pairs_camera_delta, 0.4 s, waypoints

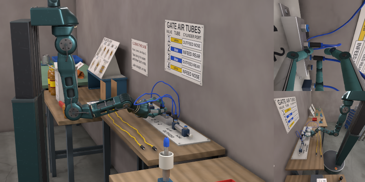R 140 93 2273, 94 -4 34, 21 -73 -65, 36, tips 0 -29 155, 22 13 153, -22 13 152. Base. Camera 697, -1 -97 -23

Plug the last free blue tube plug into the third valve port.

position x=-2 y=+1 z=-1 rotation rx=+0.0 ry=+0.7 rz=-1.7 grip=-4 thumb thumb_x=+0 thumb_y=+4 thumb_z=-1 index index_x=-1 index_y=-1 index_z=-1 middle middle_x=+1 middle_y=-1 middle_z=+0 | base forward=+0 left=+0 turn_left=+0.0
